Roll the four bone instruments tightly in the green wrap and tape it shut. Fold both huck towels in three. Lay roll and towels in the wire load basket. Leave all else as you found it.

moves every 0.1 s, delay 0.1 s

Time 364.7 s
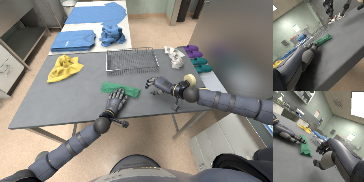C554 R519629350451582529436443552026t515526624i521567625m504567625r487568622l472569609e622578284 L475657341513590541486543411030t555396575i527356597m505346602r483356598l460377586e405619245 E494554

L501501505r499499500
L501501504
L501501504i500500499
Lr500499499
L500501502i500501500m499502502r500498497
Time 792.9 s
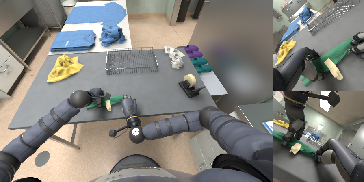C554 R481640337472569567489429569000t514540626i521550625m504551625r487547622l473549609e576608299 L449642339507600500510500401049t515485625i521421626m504422626r487421622l473421610e392607258 E494554

L500500501t500492499i500506499m500507499r500506500l500503500
L500500501t500497500i500506500r500504500l500503500
L500500501t500498500i500503500m500502500r500504499l500504500
L500500501t500494499i500505499m500503499r500505499
L500500501t500492499m500503499r500505500l500504500
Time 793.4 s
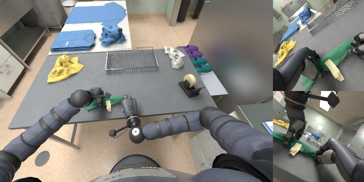C554 R481640337472569567489429569000t514540626i521550625m504551625r487547622l473549609e576608299 L449642340507600500510500401042t515484625i521426626m504427626r487429622l473429609e392607258 E494554

L500500501
hold
hold
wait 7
R500500502 L500500502
R500500504 L500500504
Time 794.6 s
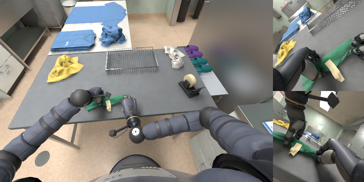C554 R481640337472569567489429569000t514540626i521550625m504551625r487547622l473549609e576608299 L449642341507600500510500401042t515484625i521427625m504428625r487430623l472432609e392607259 E494554

R500500506501500500500 L499500507501500500500
R499500508 L499500508
R499499509 L499500509e501497506
R499499508 L499500509t500491499
R499500508 L499500509
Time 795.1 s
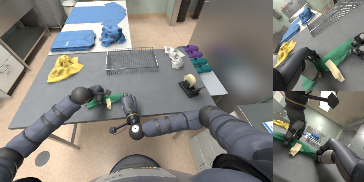C554 R480640341472568567489428568000t514540626i521550625m504551625r487547622l473549609e576607300 L448642345507600501510500401042t515485625i521427625m504429625r487430623l472432609e393606261 E494554

R499501508 L500500508
R499500508 L499500508
R499500508 L499500509
R500500508 L499500509
R500500509e499496505 L499500509
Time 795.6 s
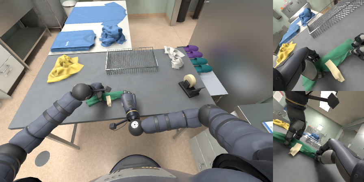C554 R480640346472568567489428569000t514540626i521550625m504551625r487547622l473549609e575606301 L448642349507600501510500401042t515485625i521427625m504429625r487430623l472432609e394606264 E494554

R500500509 L500500508
R499500508 L499500509
R499500508 L499500509
R499499508 L499500509
R499499508 L499500508
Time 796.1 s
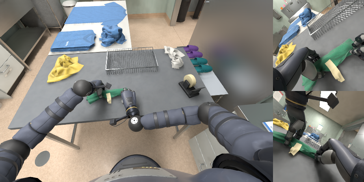C554 R479640350472568567489428569000t514540626i521550625m504551625r487547622l473549609e574604303 L448642354507600501510500401042t515485625i521427625m504429625r487430623l472432609e396606267 E494554

R499500508 L499500508
R499500507 L499500508
R500500507 L500500507
R500500505 L500500505
R500500503 L500500504
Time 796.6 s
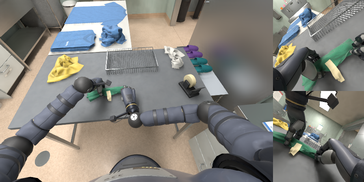C554 R479640354472568567489428568000t514540626i521550625m504551625r487547622l473549609e574604304 L447642358507600501510500401042t515485625i521427625m504429625r487430623l472432609e397606269 E494554

R500500502501500501500
R500500501
R500500500500500500500
hold
hold
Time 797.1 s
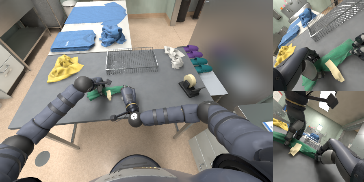C554 R479640355471568568489428568000t514540626i521550625m504551625r487547622l473549609e574604304 L447642358507600501510500401042t515485625i521427625m504429625r487430623l472432609e397606270 E494554

Rt502513495
Rt502508497i500497499m500500499r500503500l499504500
Rt502500498i500505500m500506500r500508500l498509501
Rt501494499i500511500m500510500r500513501l500512500
Rt502493499i500513501m500509500r501508500l500509500
Ri500512500r500507500
Ri500504499l501504500
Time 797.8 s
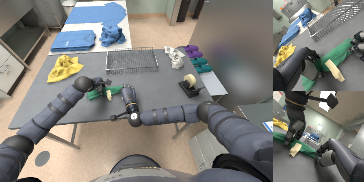C554 R479640355471568568489428568011t515534624i521559626m504560625r488559622l472561610e574604304 L447642358507600501510500401042t515485625i521427625m504429625r487431623l472432609e397606270 E494554

Rt500499500i500500499
hold
hold
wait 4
R500500496
R501500492e500500500
